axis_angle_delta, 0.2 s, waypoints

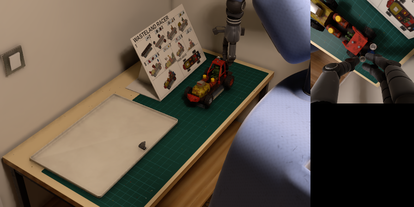R 831 -653 139, 2 0 -100, 78 -63 1, 10, tips 0 -18 177, 15 17 179, -15 11 176. Base. Camera -299 648 1151, 63 -50 -59, -62 -78 -1

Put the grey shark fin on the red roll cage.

position: 0.6 0.8 2.0; gripper: 1.8; thumb: 0.0 -0.4 0.0; index: 0.0 0.2 0.0; middle: 0.0 0.8 0.2
base: 0.0 0.0 0.0
